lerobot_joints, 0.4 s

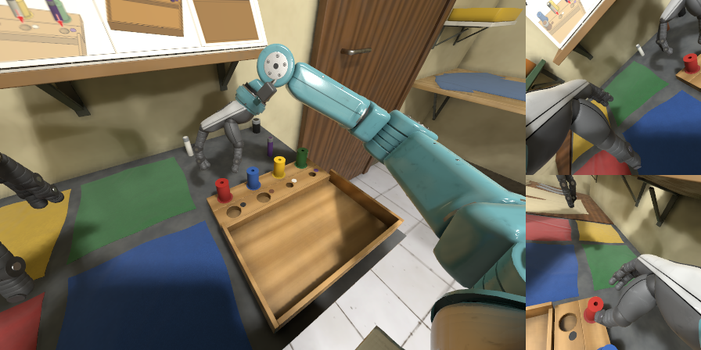R joints 99 46 -57 99 103 -76 12, 563 -127 109, -31 27 -91, 67 74 -1, 54, tips 15 12 125, 21 81 126, 4 81 125. L joints 145 37 -82 129 92 -96 93, 461 105 187, 0 0 -100, -100 0 0, 96, tips 15 12 123, 21 -106 124, 4 -106 125. Torso joints 85. Base. Head -32 42. Camera 250 -44 358, 63 -39 -67, -53 -85 0
{"right_j1.pos": 99.5, "right_j2.pos": 45.8, "right_j3.pos": -57.5, "right_j4.pos": 98.7, "right_j5.pos": 103.5, "right_j6.pos": -75.9, "right_j7.pos": 11.6, "right_grip.pos": 56, "right_thumb_x.pos": 15.1, "right_thumb_y.pos": 12.2, "right_thumb_z.pos": 124.6, "right_index_x.pos": 21.4, "right_index_y.pos": 80.7, "right_index_z.pos": 125.6, "right_middle_x.pos": 3.6, "right_middle_y.pos": 81.0, "right_middle_z.pos": 125.3, "left_j1.pos": 145.3, "left_j2.pos": 36.8, "left_j3.pos": -81.8, "left_j4.pos": 129.4, "left_j5.pos": 92.0, "left_j6.pos": -96.4, "left_j7.pos": 92.6, "left_grip.pos": 100, "left_thumb_x.pos": 15.2, "left_thumb_y.pos": 12.0, "left_thumb_z.pos": 123.1, "left_index_x.pos": 21.2, "left_index_y.pos": -105.7, "left_index_z.pos": 124.2, "left_middle_x.pos": 4.1, "left_middle_y.pos": -106.2, "left_middle_z.pos": 125.3, "t1.pos": 85.2, "forward.pos": 0.0, "left.pos": 0.0, "turn_left.pos": 0.0, "pan.pos": -32.0, "tilt.pos": 42.1}

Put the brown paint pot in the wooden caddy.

{"right_j1.pos": 103.7, "right_j2.pos": 43.7, "right_j3.pos": -59.9, "right_j4.pos": 98.4, "right_j5.pos": 93.6, "right_j6.pos": -77.8, "right_j7.pos": 5.4, "right_grip.pos": 56, "right_thumb_x.pos": 15.2, "right_thumb_y.pos": 12.0, "right_thumb_z.pos": 124.5, "right_index_x.pos": 21.4, "right_index_y.pos": 80.9, "right_index_z.pos": 125.6, "right_middle_x.pos": 3.7, "right_middle_y.pos": 81.9, "right_middle_z.pos": 125.3, "left_j1.pos": 145.3, "left_j2.pos": 36.8, "left_j3.pos": -81.8, "left_j4.pos": 129.4, "left_j5.pos": 92.0, "left_j6.pos": -96.4, "left_j7.pos": 92.6, "left_grip.pos": 100, "left_thumb_x.pos": 15.2, "left_thumb_y.pos": 12.0, "left_thumb_z.pos": 123.1, "left_index_x.pos": 21.2, "left_index_y.pos": -105.7, "left_index_z.pos": 124.2, "left_middle_x.pos": 4.1, "left_middle_y.pos": -106.2, "left_middle_z.pos": 125.3, "t1.pos": 85.2, "forward.pos": 0.0, "left.pos": 0.2, "turn_left.pos": 0.0, "pan.pos": -32.1, "tilt.pos": 42.0}
